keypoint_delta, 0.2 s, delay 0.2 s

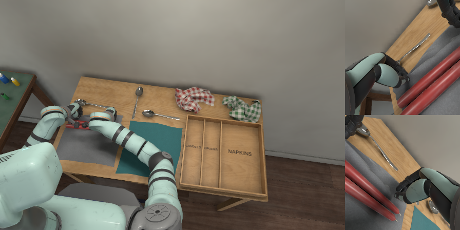R -254 957 475, 0 100 0, 13 0 99, 1, tips 13 32 104, 18 46 105, 4 46 105. L -410 953 494, 1 100 3, -14 3 -99, 0, tips 13 -35 103, 16 -47 105, 4 -44 104. Base. Camera 985, 3 88 47, 100 -3 0

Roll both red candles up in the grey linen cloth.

R497499501498501493500500509t500495500i500504500m500504500 L493500501514500498514500498t504475486i501518491m500507496
